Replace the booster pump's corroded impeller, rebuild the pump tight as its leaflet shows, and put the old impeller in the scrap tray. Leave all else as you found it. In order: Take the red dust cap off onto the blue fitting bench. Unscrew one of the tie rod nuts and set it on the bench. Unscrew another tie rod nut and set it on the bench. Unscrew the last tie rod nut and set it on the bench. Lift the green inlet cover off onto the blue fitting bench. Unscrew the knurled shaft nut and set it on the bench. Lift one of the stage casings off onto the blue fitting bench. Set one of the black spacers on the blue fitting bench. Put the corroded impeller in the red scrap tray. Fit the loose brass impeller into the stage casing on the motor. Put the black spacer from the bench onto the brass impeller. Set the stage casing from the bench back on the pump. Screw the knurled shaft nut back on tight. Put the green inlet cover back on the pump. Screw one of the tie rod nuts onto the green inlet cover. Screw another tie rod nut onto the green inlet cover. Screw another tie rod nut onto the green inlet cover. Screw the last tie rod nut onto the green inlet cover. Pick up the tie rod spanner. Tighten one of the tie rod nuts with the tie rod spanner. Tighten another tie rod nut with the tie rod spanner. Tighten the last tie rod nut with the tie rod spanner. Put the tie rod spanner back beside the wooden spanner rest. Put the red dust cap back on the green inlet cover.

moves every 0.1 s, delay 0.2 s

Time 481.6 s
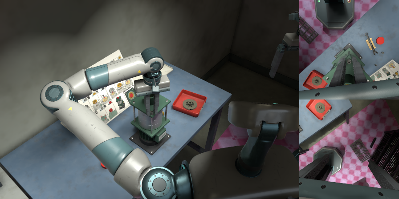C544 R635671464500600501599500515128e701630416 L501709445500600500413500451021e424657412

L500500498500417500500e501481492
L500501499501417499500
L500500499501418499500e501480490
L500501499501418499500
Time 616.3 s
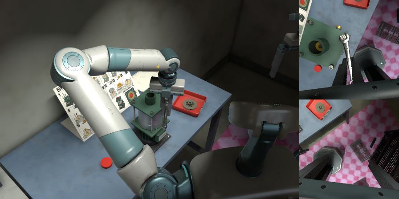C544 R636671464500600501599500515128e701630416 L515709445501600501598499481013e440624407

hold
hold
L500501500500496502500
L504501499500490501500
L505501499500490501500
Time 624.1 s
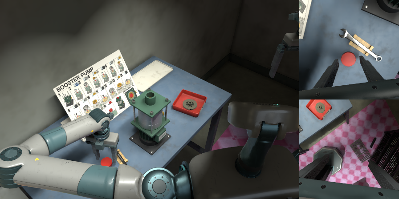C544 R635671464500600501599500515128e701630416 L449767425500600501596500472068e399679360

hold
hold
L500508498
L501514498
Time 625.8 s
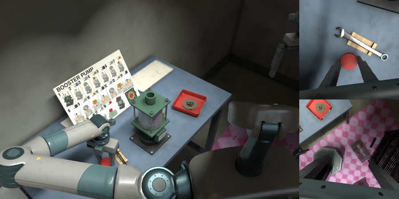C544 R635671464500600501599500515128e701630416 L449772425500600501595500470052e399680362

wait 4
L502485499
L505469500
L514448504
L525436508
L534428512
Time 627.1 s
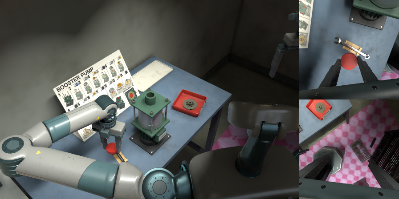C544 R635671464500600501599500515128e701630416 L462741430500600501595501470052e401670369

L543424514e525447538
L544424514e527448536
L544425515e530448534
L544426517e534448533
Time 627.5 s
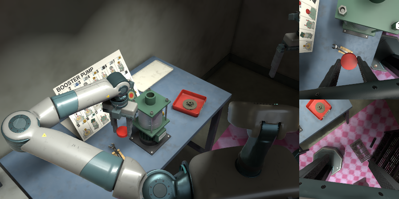C544 R635671464500600501599500515128e701630416 L473721434499600501595501470052e408655381

L544428521e538449533
L544434531e542452537
L544443541e546458541
L540464554e547470547
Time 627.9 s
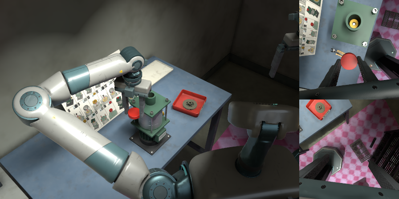C544 R635671464500600501599500515128e701630416 L488696442500600500595500470052e418639391

L534486561e544484548
L524510552
L515526537
L507526519
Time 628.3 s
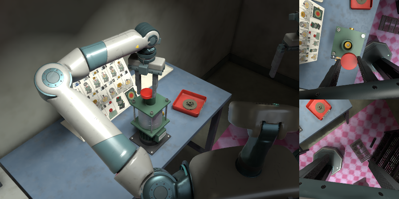C544 R635671464500600501599500515128e701630416 L498691459500600499595500470052e432632405

hold
hold
hold
hold
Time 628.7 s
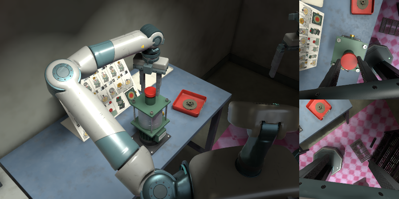C544 R635671464500600501599500515128e701630416 L499696462500600500595500470052e433635409

hold
L499501500
L499501501
L499505502
L499509501
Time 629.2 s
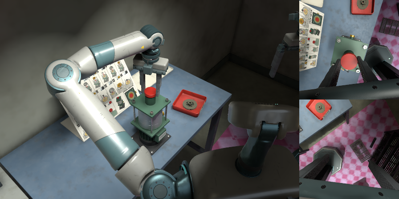C544 R635671464500600501599500515128e701630416 L499697463500600500595500470052e433635409

L499511500
L500509499
L500506499
hold
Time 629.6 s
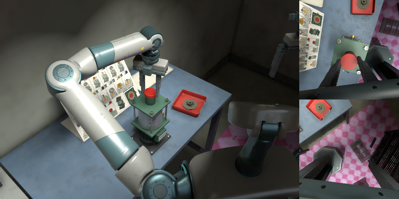C544 R635671464500600501599500515128e701630416 L499699463500600501595500470052e433636410

hold
L500503499
L499503500
L499503499
hold
L499503498
hold
L500503497
L501503498
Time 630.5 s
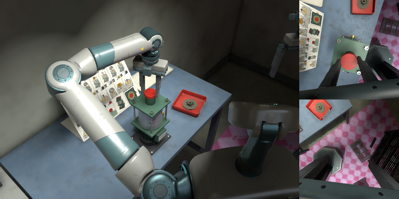C544 R635671464500600501599500515128e701630416 L499699463500600500595500470052e433636410

hold
L501503499
L501501500
L500500501
hold
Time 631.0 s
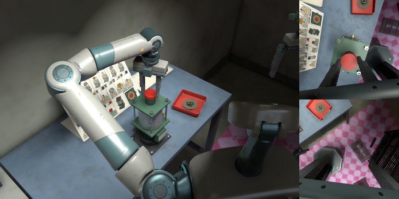C544 R635671464500600501599500515128e701630416 L499700463500600500595500470052e433636410

L499500501
L499500500
hold
hold
L500501499
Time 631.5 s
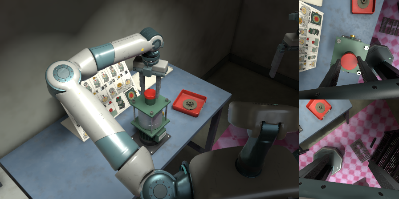C544 R635671464500600501599500515128e701630416 L499700463500600500595500470052e433637410

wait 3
L500505500
L500508500
L500511500
L500512500
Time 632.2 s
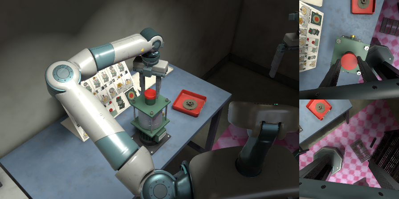C544 R635671464500600501599500515128e701630416 L499700463500600500595500470052e433637410

L500511500
L500511500
hold
hold
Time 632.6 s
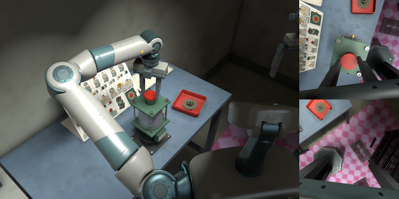C544 R635671463500600501599500515128e701630416 L499702463500600501595501470052e432638411

hold
L500506500
L500502500
L500500500
L500499500
L500498500
hold
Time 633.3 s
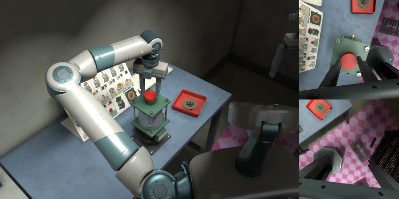C544 R635671464500600501599500515128e701630416 L499702463500600500595500470052e432638411

hold
L500498500500500500516
hold
hold
hold
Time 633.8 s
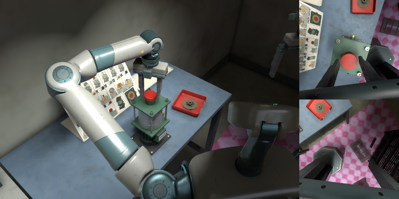C544 R635671464500600501599500515128e701630416 L499701463500600500595500470068e433638411

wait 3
L500490498e502492497
L500478496e503487494
L501463485e502480486
L502456471500500500518e498478479
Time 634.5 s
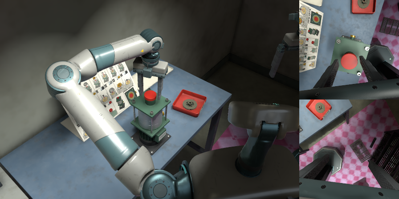C544 R635671464500600501599500515128e701630416 L499699463500600500595500470068e433636410

L502454454e493477471
L502459443500500500517e490479467
L502467442e489482468
L502475450e491486473
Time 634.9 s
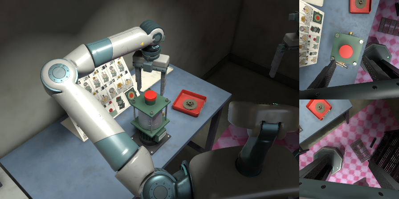C544 R635671464500600501599500515128e701630416 L500684450500600501595500470100e432629403

L501484466
hold
L500497491
hold
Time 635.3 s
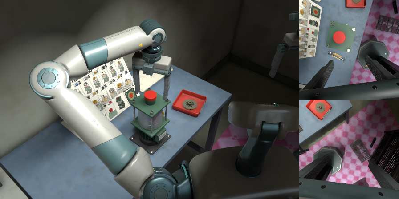C544 R635671464500600501599500515128e701630416 L500679440500600501595501470100e429626396

hold
hold
hold
hold
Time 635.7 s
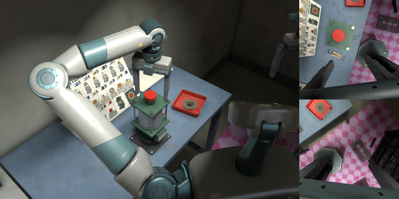C544 R635671464500600501599500515128e701630416 L500679440500600500595500470100e429626395

hold
hold
hold
hold
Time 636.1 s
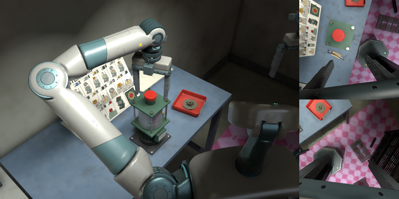C544 R635671464500600501599500515128e701630416 L500679440500600500595500470100e429626395

done
